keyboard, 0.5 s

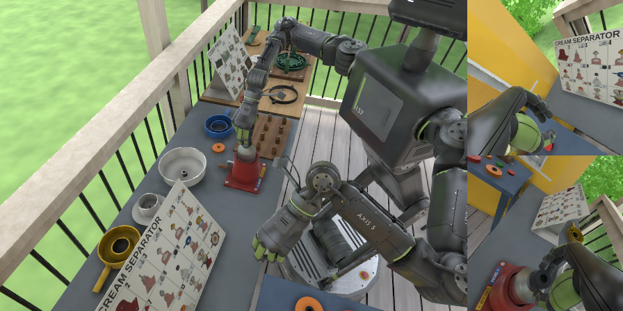R 47 747 811, 2 100 0, -48 1 -88, 35, tips 14 22 124, 24 72 125, 5 71 125, -10 41 58, -22 41 53. L 76 641 311, -4 100 -3, 79 5 61, 17, tips 15 -31 124, 24 -63 125, 6 -63 125, -10 -40 66, -21 -39 60. Base. Camera 964, -1 72 69, 100 1 0

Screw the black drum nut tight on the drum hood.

R> a1 r1 k1 q43 x8 thumb 1 5 0 middle 1 -2 0 ring 0 0 8 little 0 -2 7
